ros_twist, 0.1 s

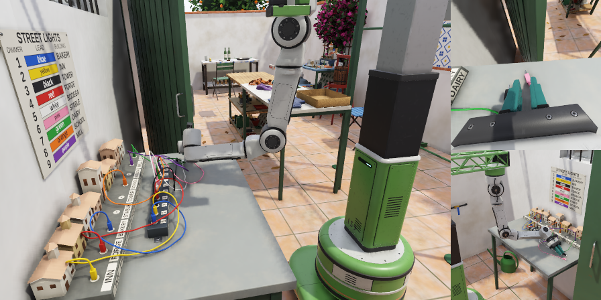R 703 -340 45, 14 -81 -57, -99 -17 0, 21. Base. Camera 681 929 562, -12 -92 -38, -99 14 -3

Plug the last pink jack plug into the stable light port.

twist: {linear: {x: -0.003, y: -0.061, z: -0.045}, angular: {x: 0.01, y: 0.03, z: 0.42}}
gripper: {position: 0.021}
cmd_vel: {linear: {x: 0.000, y: 0.000}, angular: {z: 0.00}}
